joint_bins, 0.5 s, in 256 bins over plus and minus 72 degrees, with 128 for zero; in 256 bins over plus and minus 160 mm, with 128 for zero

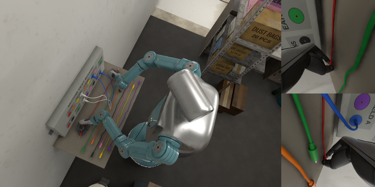R joints 62 21 -106 69 11 -86 64, 525 -295 12, -2 -78 -62, 100 -3 1, 1, tips 15 35 124, 16 59 127, 6 44 74. L joints 32 7 -43 62 -38 -77 30, 538 261 12, 0 78 -62, -100 -2 -2, 0, tips 15 -38 124, 16 -59 126, 6 -44 71. Torso joints 419. Base. Camera 224 421 1346, 3 -42 -91, -92 -37 14

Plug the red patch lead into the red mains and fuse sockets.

132 143 123 177 127 93 135 0 128 131 126 128 124 126 128 128 125 109 140 127 178 125 102 113 1 128 129 129 128 127 129 128 128 124 128 128 128 128
